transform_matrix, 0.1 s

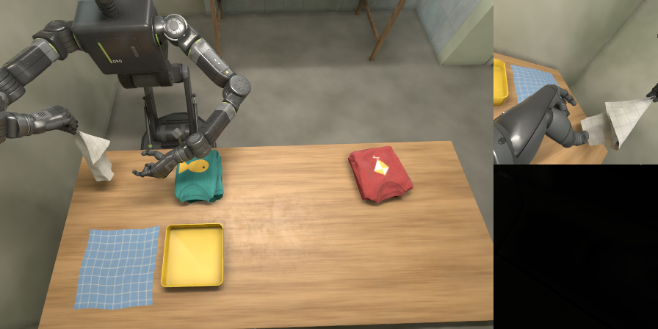R 472 -90 357, -8 7 -99, -74 66 11, 0, tips 9 43 125, 17 52 126, 6 45 62, -10 43 56, -22 42 51. L 540 83 221, -32 -91 -26, -94 33 0, 39, tips 15 -10 124, 15 -84 125, 6 -44 74, -10 -40 66, -22 -39 60. Base. Camera 969 443 1074, -42 2 -91, 7 100 -1
right matrix: -0.665 -0.743 -0.082 0.472 -0.747 0.661 0.067 -0.090 0.004 0.106 -0.994 0.357; gripper: 0.000; thumb: 0.009 0.043 0.125; index: 0.017 0.052 0.126; middle: 0.006 0.045 0.062; ring: -0.010 0.043 0.056; little: -0.022 0.042 0.051
left matrix: -0.085 -0.944 -0.320 0.540 -0.246 0.331 -0.911 0.083 0.966 0.002 -0.260 0.221; gripper: 0.039; thumb: 0.015 -0.010 0.124; index: 0.015 -0.084 0.125; middle: 0.006 -0.044 0.074; ring: -0.010 -0.040 0.066; little: -0.022 -0.039 0.060
base: 0.000 0.000 0.000

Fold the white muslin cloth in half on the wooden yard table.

right thumb: 0.017 0.068 0.116; index: 0.021 0.029 0.116; ring: -0.010 0.043 0.055; little: -0.021 0.042 0.051
left index: 0.015 -0.083 0.125; little: -0.021 -0.039 0.060
